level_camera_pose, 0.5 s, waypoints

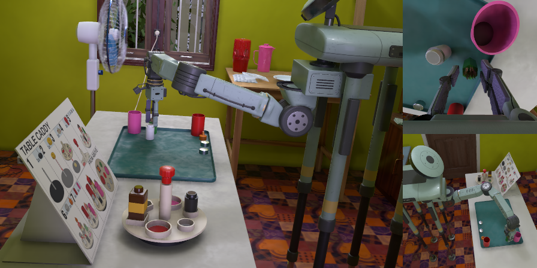R -157 540 1767, 0 100 0, -38 0 92, 46. Base. Camera 1401, 2 31 95, 100 -7 0
R461635692500600500462500592046 B500500500

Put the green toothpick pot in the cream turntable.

R461635692500600500462500592000
